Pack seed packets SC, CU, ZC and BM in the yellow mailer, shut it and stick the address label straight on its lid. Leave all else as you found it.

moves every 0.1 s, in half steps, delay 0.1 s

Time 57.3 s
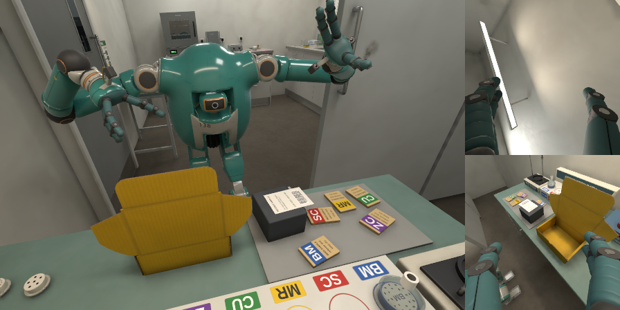C530 R437551386572561467457502410126t500425646i512574647m488574647e343556440 L563509380476468409544581460126t500575645i512426647m488426647e613549496

L624574458538472625500e497528484
L608586470536470615500e493526479
L590600482536468605500e493522479
L572604494536466595500e496516480
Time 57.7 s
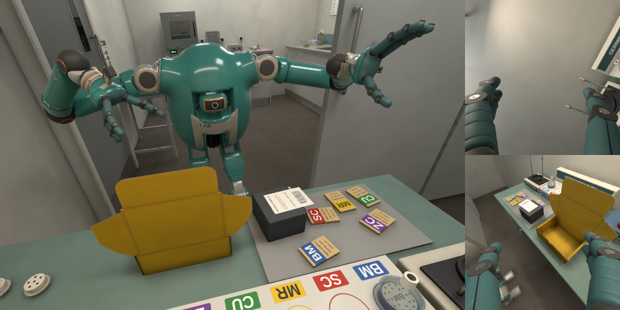C530 R437551386572561467457502410126t500425646i512574647m488574647e343556440 L590527371517494402463592488126t500575645i512426647m488426647e612555492

L555604506533466585500e496514480
L536600514534468577500e496512480
L521594522534470568500e496508480
L510588526534470560500e496508480
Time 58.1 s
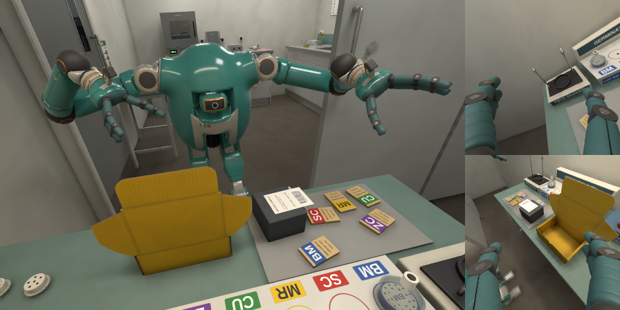C530 R437551386572561467457502410126t500425646i512574647m488574647e343557440 L601550374532535412418556492126t500575645i512426647m488426647e611558488

L499578531532472550500e496508480
L491568533530476544500e497506484
L489560533527478539500e497506486
L487546532525482531500
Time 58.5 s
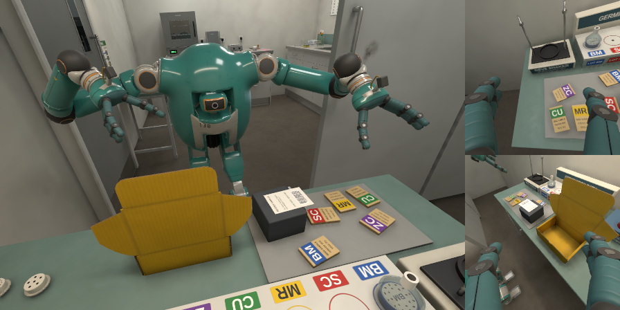C530 R437551386572561467457502410126t500425646i512574647m488574647e343557440 L600568381529565430405525483126t500575645i512426647m488426647e610560485

L486538528522486524500
R500500500 L489526523517488519500
L490522519514490515500
L492514512510494510500
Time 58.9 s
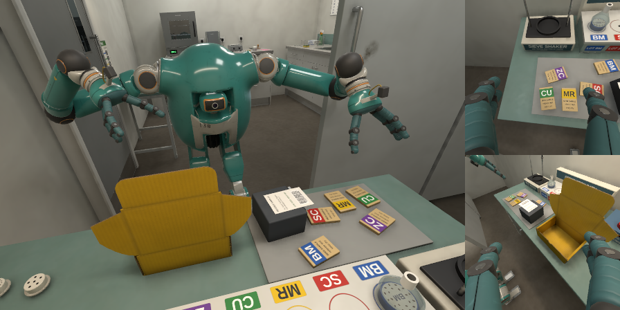C530 R437551386572561467457502410126t500425646i512574647m488574647e343557440 L597576387524579444404511476126t500575645i512426647m488426647e609562483

L497506507
hold
L500500500500500500500
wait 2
R486510493502504502500t500506500i500494500m500494500 L500506500t500494500i500506500m500506500
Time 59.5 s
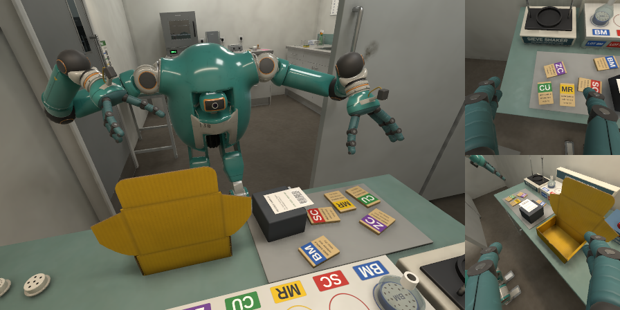C530 R437551386572561467457502410126t500425646i512574647m488574647e343557440 L596577389522582447404509474126t500575645i512426647m488426647e609562482

R470522486503510505500t500512500i500488500m500488500 L500514500t500488500i500512500m500512500
R454538478506518509500t500511500i500489500m500489500 L500516500t500489500i500511500m500511500
R440548470509524512500t500509499i500490499m500490499 L500516500t500491500i500511500m500511500
R431556466509526514500t500507500i500490500m500490500 L500516500t500493500i500511500m500511500
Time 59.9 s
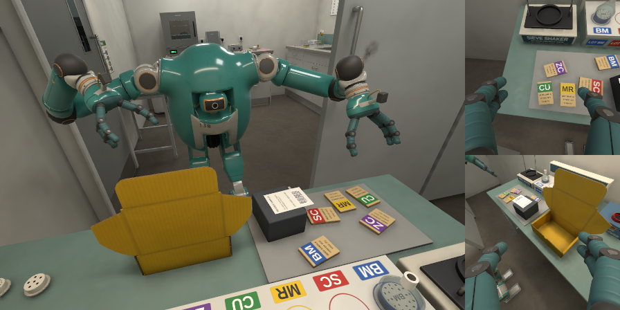C530 R429558382565566463448503415108t500437646i512562647m488562647e341559445 L596580389522582447404509474108t500563646i512438647m488438647e609563483

R429556467509526514500t500506500i500489500m500489500 L500518500t500494500i500511500m500511500
R429556467509526514500t500506500i500488500m500488500 L500524500t500494500i500511500m500511500
R431556464509526514500t500507500i500489500m500489500 L500530500t500494500i500511500m500511500
R431556464509526514500t500507500i500489500m500489500 L500534500t500493500i500504500m500504500
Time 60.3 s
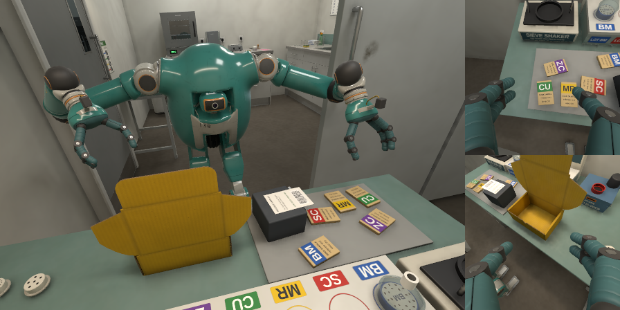C530 R415569376552574457434503425089t500444646i512550647m488550647e340560450 L596583389522582447404509474089t500556646i512450647m488450647e608565484

R435554467507524515500t500508500i500488500m500488500 L500534500t500492500i500504500m500504500
R449542474507520511500t500508500i500488500m500488500 L500532500500502500500t500491500i500504500m500504500
R465528483504514507500t500509500i500488500m500488500 L500532500t500500499i500503500m500503500
R482514492503508505500t500509500i500488500m500488500 L500526500t500488499i500513499m500513499
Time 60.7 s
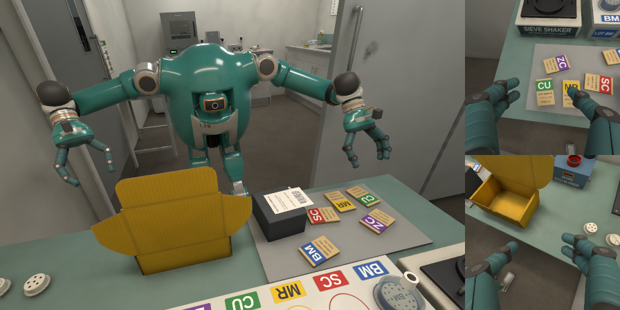C530 R401580369537581454422501438066t500453646i512536647m488536647e339559453 L596591389521582447404509475074t500547646i512456647m488456647e607569486

R493504497t500510500i500488500m500488500 L500520500t500497500i500501500m500501500
Rt500512500i500494500m500494500 L500516500t500497500
Rt500512500i500494500m500494500 L500516500i500495500m500495500
Rt500513500i500497500m500497500 L500516500t500501500
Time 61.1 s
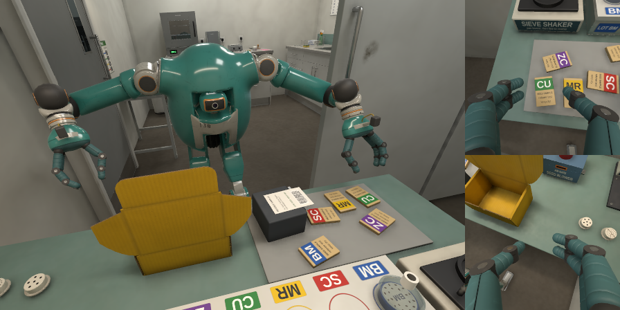C530 R398582368534582454420500441041t500465646i512523647m488523647e339558452 L596596389521582447404509475064t500542646i512461647m488461647e607571487

Rt500504499i500495499m500495499 L500514500
Rt500514495i500488496m500488496 L500510500
Rt500505499i500497499m500497499
Rt500513496i500493497m500493497
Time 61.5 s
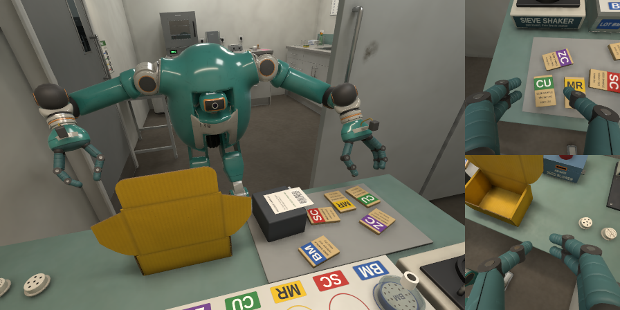C530 R399582368534582454420500440023t500477645i512517646m488517646e339558452 L596598389521582447404509475067t500542646i512459647m488459647e606573488

Rt500497502i500506502m500506502
L500502500
L501518496e498502500
L502536491502502500500e496508501
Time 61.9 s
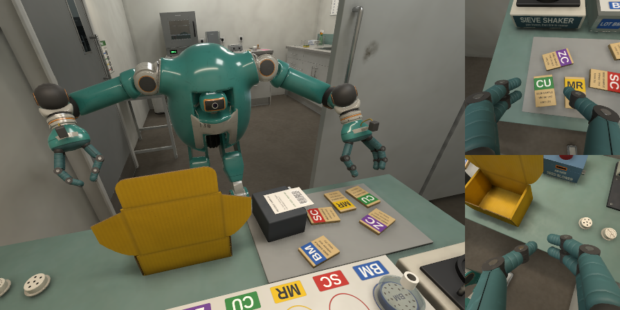C530 R399582368534582454420500440019t500481644i512517646m488517646e339558452 L596599389521582447404509475067t500542646i512459647m488459647e606573488

L504552489e490518502
L504562489e486526503
L504558491
L503550493
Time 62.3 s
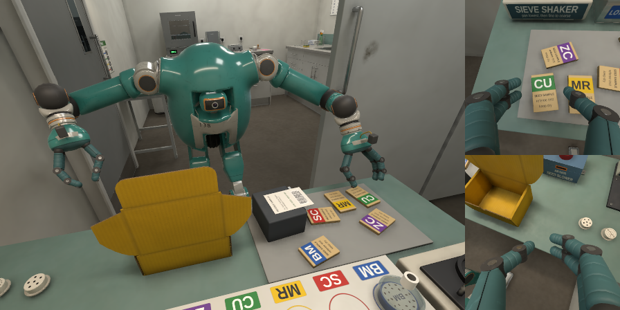C530 R399582368534582454420500440023t500479645i512519647m488519647e339558453 L597609386521582447403509476067t500542646i512458647m488458647e604576488

L501536496
L500528498
L500522500t500496500i500503500m500503500
L500518500t500498500
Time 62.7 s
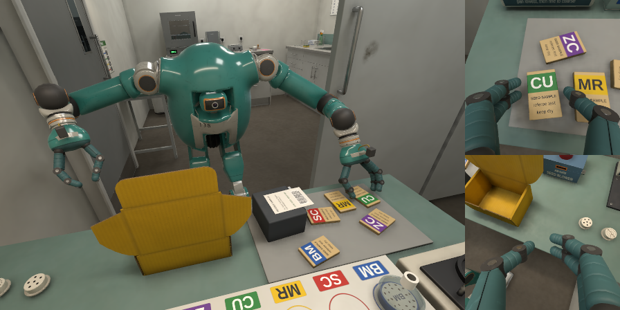C530 R399582368534582454420500440023t500479645i512519647m488519647e339558453 L597618385521582447403509476067t500542646i512458647m488458647e602580488

L500510500t500497500
L500506502t500499500i500501500m500501500
Lt500500499
Lt500501500
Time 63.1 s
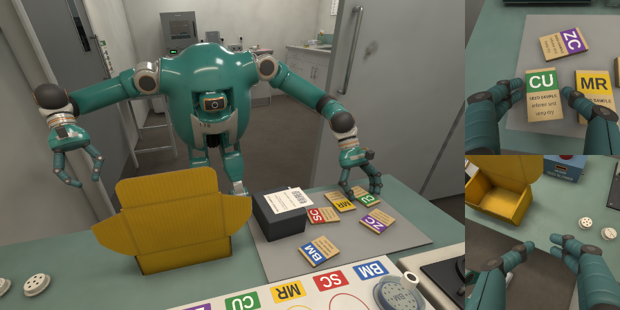C530 R398582368534582454420500440023t500479645i512519647m488519647e339558453 L597620385521582447403509476062t500540645i512461647m488461647e601581489

Lt500496500i500504500m500504500
Li500505500m500505500
Lt500495500i500505500
Lt500495500i500505500m500505500
Lt500495500i500504500m500505500
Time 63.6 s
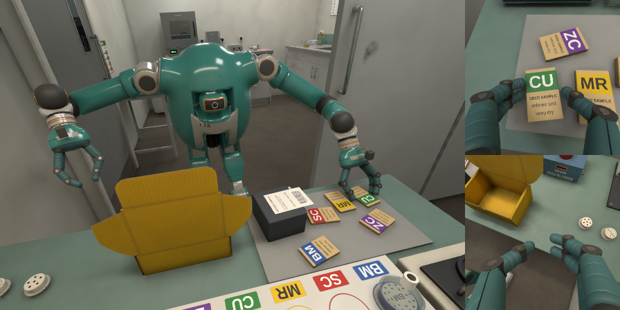C530 R398582368534582454420500440023t500479645i512519647m488519647e339558453 L597620385521582446403509476058t500539645i512466647m488463647e601581489

Lt500495500
L500506500t500501500m500505500
Lt500501500
Lt500499500m500501500
Lt500495499i500503499m500503499
Lt500492499i500506499m500505499
Lt500491499i500506499m500507499
